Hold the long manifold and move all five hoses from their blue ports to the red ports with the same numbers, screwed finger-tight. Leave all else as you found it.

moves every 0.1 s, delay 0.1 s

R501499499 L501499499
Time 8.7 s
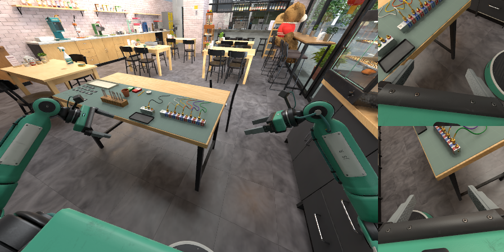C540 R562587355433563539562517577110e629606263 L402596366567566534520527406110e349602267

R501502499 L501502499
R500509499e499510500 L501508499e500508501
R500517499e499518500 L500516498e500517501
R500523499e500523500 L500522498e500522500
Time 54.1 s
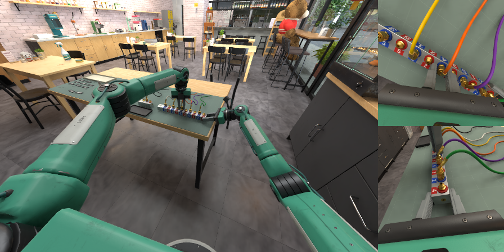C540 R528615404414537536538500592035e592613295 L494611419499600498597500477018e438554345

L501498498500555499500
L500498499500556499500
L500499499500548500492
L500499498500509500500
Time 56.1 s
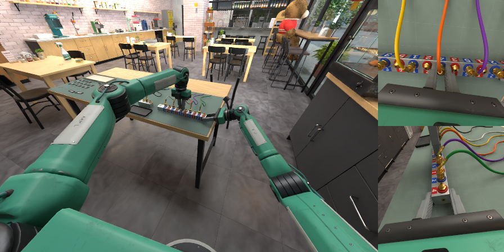C540 R528615404414537536538500592035e592613295 L494611419499600498592500461015e438554345

L500499499500455501500
L500499499501455501500
L500499499501461500510
L500499499500496500503
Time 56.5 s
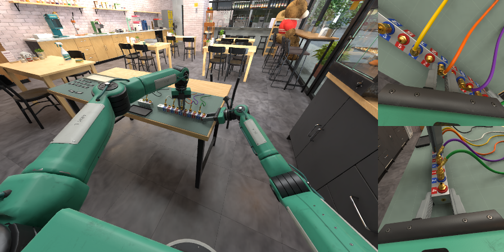C540 R528615405414537536538500592035e592613295 L494611419499600498597501526015e438553345

L500499498500535500500
L501498498500552500500
L500498498500556500500
L500499498500556500500
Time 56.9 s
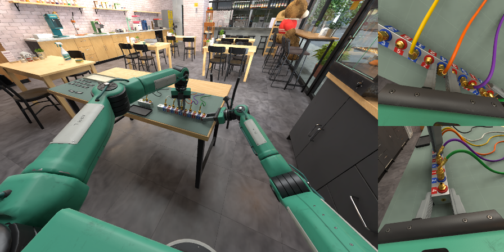C540 R528615404414537536538500592035e592613295 L494611419499600498597500478018e438554345

L500499498500555500500
L500498499500556500500
L501498499500552499500
L501499498500532499500
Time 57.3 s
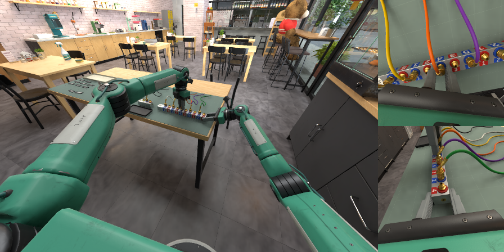C540 R528615404414537536538500592035e592613295 L494611419499600498549499413018e438554345

L500499498500512500500
hold
L500498498500499500492
hold
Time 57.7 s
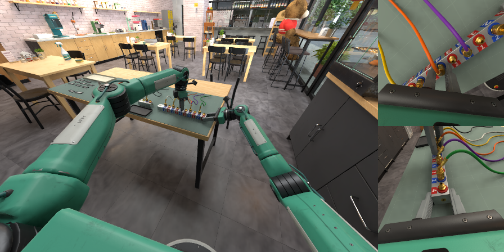C540 R528615404414537536538500592035e592613295 L494611419499600498531499405016e438555345

L500498498500500500493
hold
L500498498500498500500
L500498498500488500500
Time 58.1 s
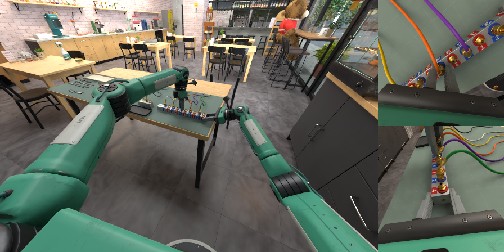C540 R528615404414537536538500592035e592613295 L494611419499600498532498405015e438555345

L500498498500478500500
L500497498500477500500
L500496498500478500500
L500496498501471501500
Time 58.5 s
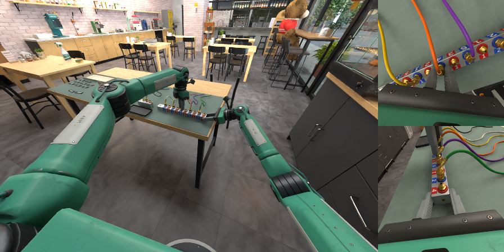C540 R528615404414537536538500592035e592613295 L494611419500600498558499418015e438554345

L500496498501462501500
L500496498500457500500
L500496498500456500500
L501498499500456501500
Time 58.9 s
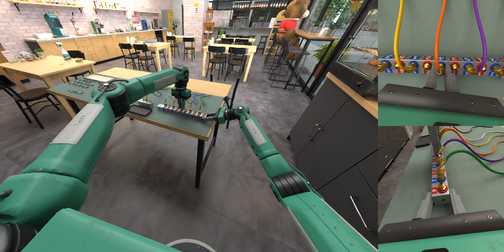C540 R528615404414537536538500592035e592613295 L494610419500600498593499463015e438554344

L501499499501456501500
L501499498501456501500
L500499498500459500500
L500499498500475500500
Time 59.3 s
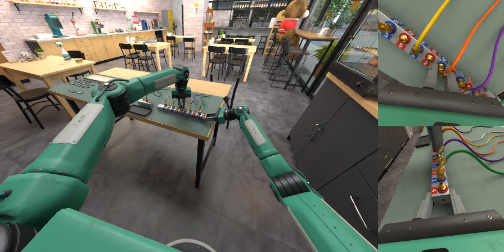C540 R528615404414537536538500592035e592613295 L494610419499600498596501527015e438554345

L500499498500491500500
L500498499
hold
hold
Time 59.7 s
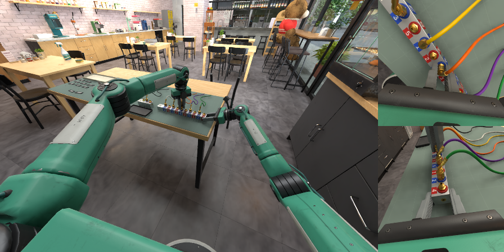C540 R528615404414537536538500592035e592613295 L494610419499600498591501541015e439554345

hold
hold
hold
L500498497
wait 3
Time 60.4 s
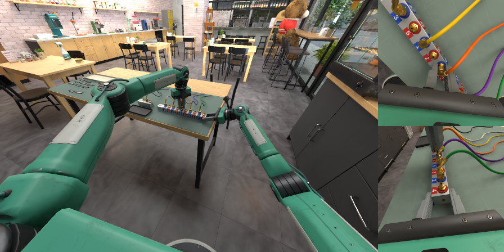C540 R528615404414537536538500592035e592613295 L494610419499600498591501541015e438554345

L500499498500523500500
L500499498500546500500
L500499499500555500500
L501497498500551499500e504500500
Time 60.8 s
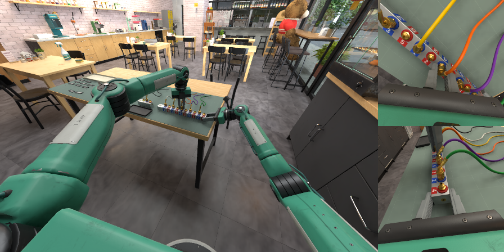C540 R528615404414537536538500592035e592613295 L494610419499600498600501498015e438554345

L500488496500531499500
L501479493500511500500
L512476487
L526480480
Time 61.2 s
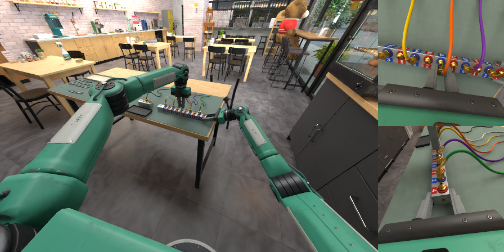C540 R528615404414537536538500592035e592613295 L494605417500600498592500460015e437551344

L539487477
L547495477
L549499478
L546500479
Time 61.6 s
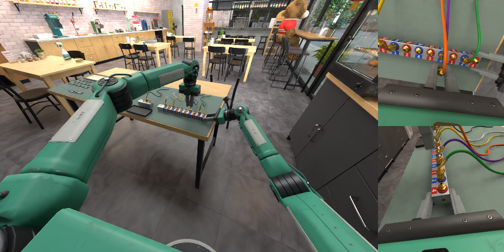C540 R528615405414537536538500592035e592613295 L512601409499600498592500460015e446549344

L538503482501500499500
L529508485
L515513491
R500498498 L505515495
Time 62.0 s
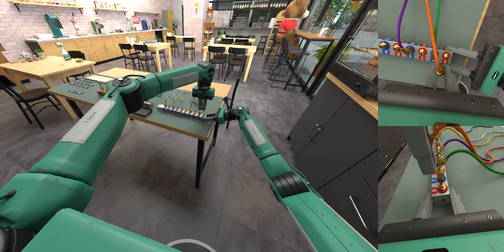C540 R528615405414537536538500592035e592613295 L526604402500600499592500460015e453551344

L500509498
L499502498
hold
hold
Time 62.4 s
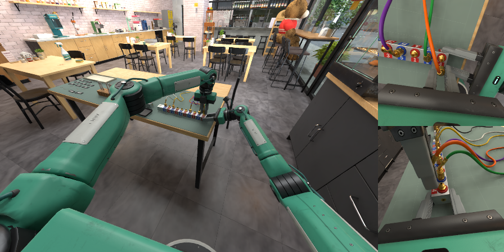C540 R528615404414537536538500592035e592613294 L527608401500600499592500461015e453552344

L501502502
L501504504
L502503505
L502501506
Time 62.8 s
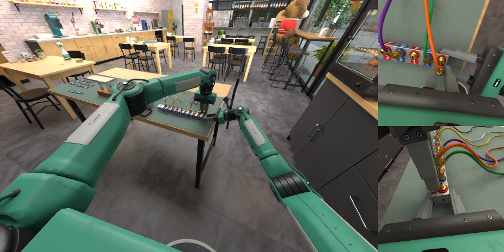C540 R528615404414537536539500592035e592613295 L527609403500600499592500461015e455553344

L503503504
L501504502
L500504500500500501500
L500503499500504501500
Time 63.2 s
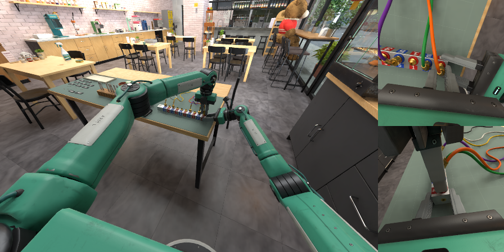C540 R528615404414537536539500592035e592613295 L528611405500600499592500461015e457554344

L500501498500524500500
L500500498500544499500
L500500498500554500500
L500500498500552500500
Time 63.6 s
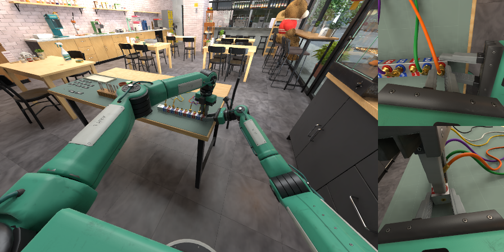C540 R528615404414537536539500592035e592613295 L528612405499600499566500425015e457555344

L500500498499532500500
L500500498500511500500
L500500498500502500500
hold
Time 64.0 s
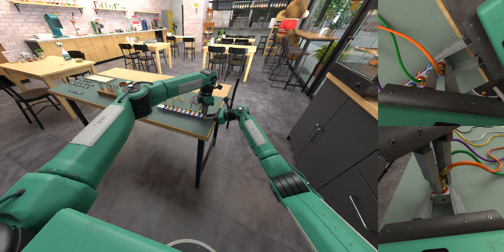C540 R528615404414537536539500592035e592613295 L528612405499600499532499405015e457555344

hold
L500500498500499500510
L500500498500499500503
hold
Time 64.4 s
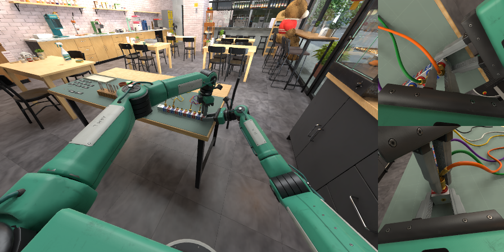C540 R528615404414537536539500592035e592613295 L528612405499600499532499405025e457555344

L499499499500496500500
L499499499500477500500
L500499499500456500500
L500498498500446500500
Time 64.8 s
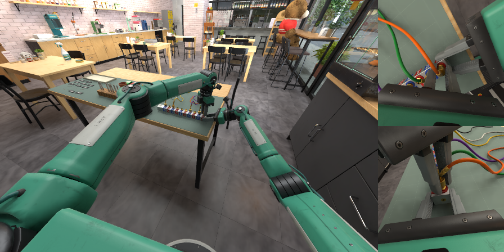C540 R528615404414537536539500592035e592613295 L528612405499600498553499415018e458555344

L500498498501445500500
L500498499501444500500e504497499
L500499499500445500500
L500498499500445501500
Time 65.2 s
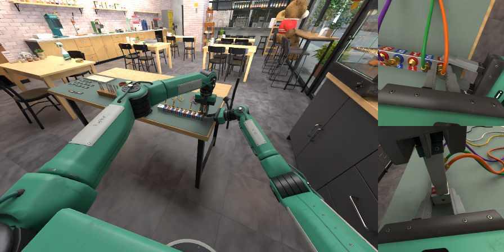C540 R528615404414537536539500592035e592613295 L528612405499600499598500482018e457554344

L500498498501452501492
L500498498501490500500
L500499498500532499500
L500499498499552500500
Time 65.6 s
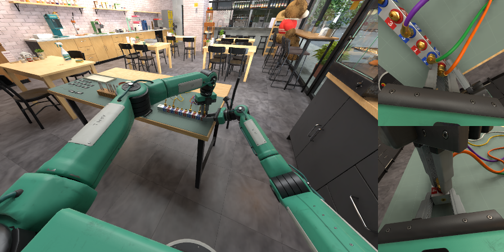C540 R528615404414537536539500592035e592613295 L528612405499600499598501519015e457553344

L500499498500556500493
L500499498500555500500
L499499498499556500500
L500499498499556500500
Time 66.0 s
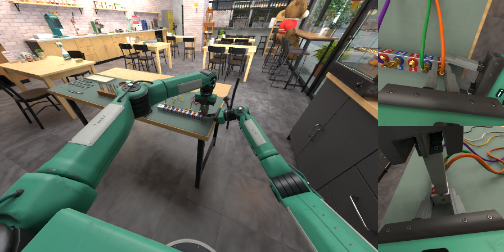C540 R528615404414537536539500592035e592613294 L528612405499600499580500440015e457554344

L500499498500552499510
L500499498500532499503
L499499498499508500500
L499499499500479500500
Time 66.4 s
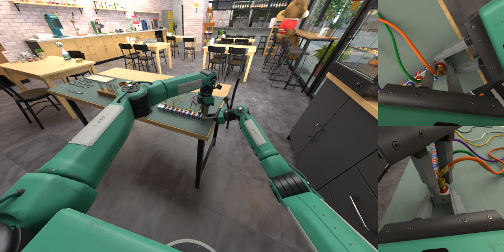C540 R528615404414537536539500592035e592613294 L528612405499600499533499406018e457555344

L500499499500456500500
L500498499500446500500
L500498499500444501500
L500499498501444501500
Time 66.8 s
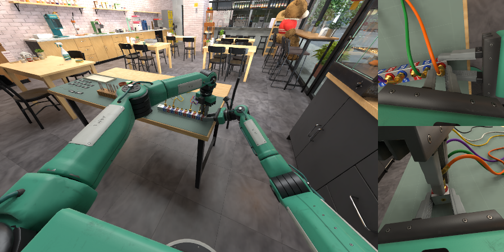C540 R528615404414537536539500592035e592613295 L528612405499600498583499444018e458555344

L500499498501444500500
L499499499501444500500
L499499499500452500492
L500498499500491500500
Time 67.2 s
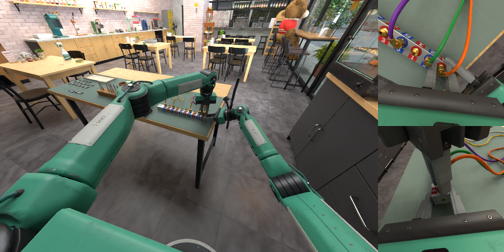C540 R528615404414537536539500592035e592613295 L528612405499600499597501523018e457554344

L500498498500533500500
L499498498500552500500
L499498498500555500493
L500498498500556500500
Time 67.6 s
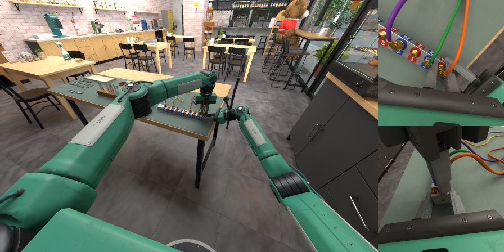C540 R528615404414537536539500592035e592613294 L528612405499600499597501477015e457555344

L500498498499555500500
L500498498499556500500
L500498498500553500510
L500498499500533500503
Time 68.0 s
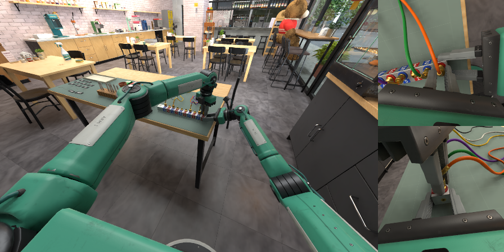C540 R528615404414537536539500592035e592613294 L528612405499600498549499413015e457555344

L499498499500508500500
L500499498500479500500e505497499
L500499498500456500500
L500499499501446500500
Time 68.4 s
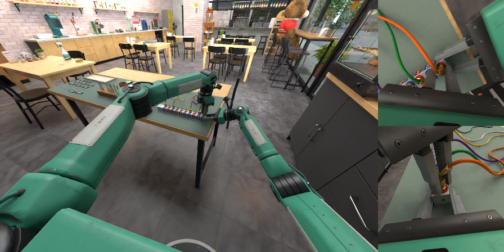C540 R528615404414537536539500592035e592613295 L528612405499600498553499415018e458554344

L499499499501445500500
L499498499501445500500
L500498498500444500500
L500499498500444500500
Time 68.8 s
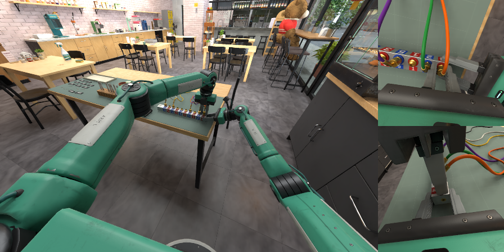C540 R528615404414537536539500592035e592613295 L528612405499600499598501482018e457553344

L500499499500452500492
L500499499500491500500
L500499498500532500492
L500499498500552500493
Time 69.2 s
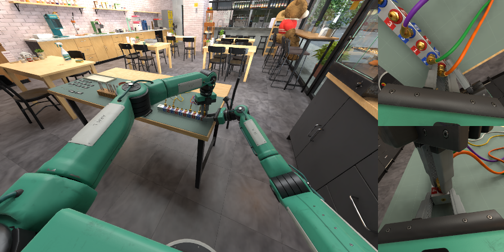C540 R528615404414537536539500592035e592613295 L528612405499600498598501519015e458554344

L500499498500556500500
L500499498500556500500
L500499498500555499500
L499499498499555499500
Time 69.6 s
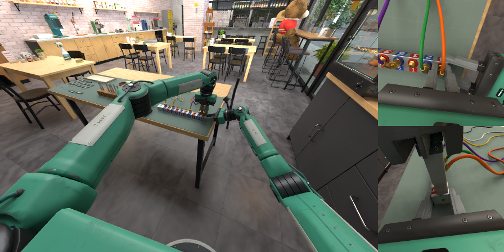C540 R528615404414537536539500592035e592613294 L528612405499600499580500440015e457554344

L499499498499552500510
L499499498500533500503
L500498499500508500500
L500498499500478500500
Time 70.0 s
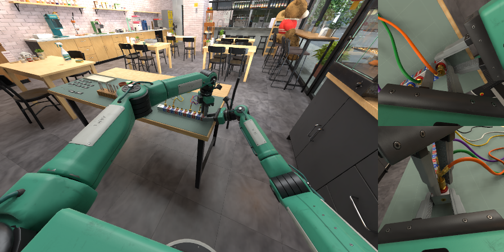C540 R528615404414537536539500592035e592613295 L528612405499600499532499405018e457555344

L500499498500456500500
L499499498500446500500
L500499499501444500500
L500499499501444500500
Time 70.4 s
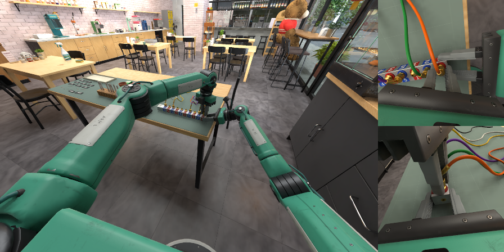C540 R528615404414537536539500592035e592613295 L528612405499600498583500444018e457555344

L500499498500445500500
L499498499500445501500
L499498499500452501492
L500499498500490500500
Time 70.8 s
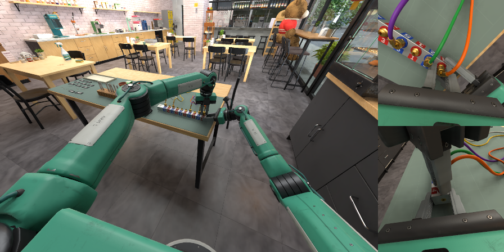C540 R528615404414537536539500592035e592613295 L528612405499600498597501522018e458554344

L500499498500533500493
L500499498500552500500
L500499498500555500500
L500499498500556499500
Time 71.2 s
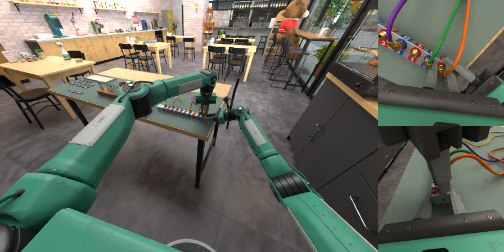C540 R528615404414537536539500592035e592613294 L528612405499600499598501478015e458555344

L500499498499556499500
L500499498499556500500
L500499498500552500510
L500499498500532499503
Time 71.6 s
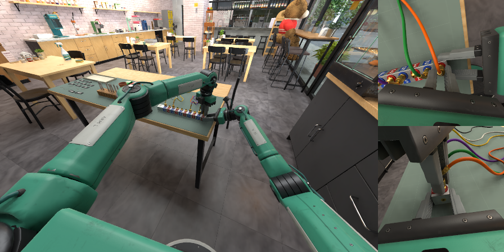C540 R528615404414537536539500592035e592613294 L528612405499600499549499413015e457555344

L499499499500511500500
hold
L500498499500500500500
hold
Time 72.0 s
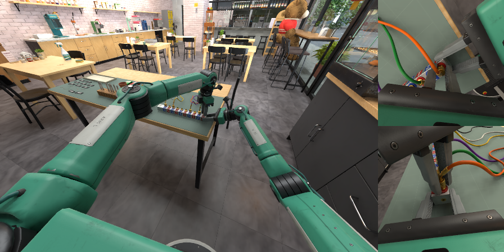C540 R528615404414537536539500592035e592613295 L528612405499600499531499405018e457555344

hold
hold
hold
hold
L499499498500496500500
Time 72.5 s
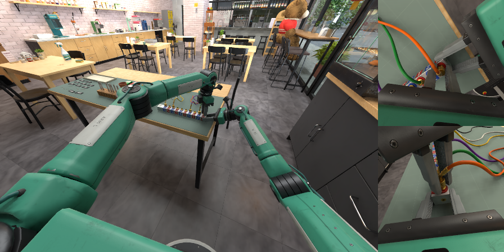C540 R528615404414537536539500592035e592613295 L528612405499600499531499405018e457555344

L499499498500477500500
L499499498500456500500e505498500
L500499499500446500500
L500498499501444500500
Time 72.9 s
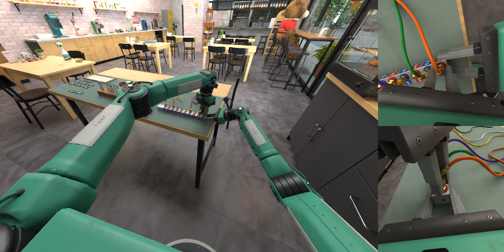C540 R528615404414537536539500592035e592613294 L528612405499600498576499435018e457554344

L500498498501445501500
L500498498500445501500
L500499499500444500500
L499499499501452500492
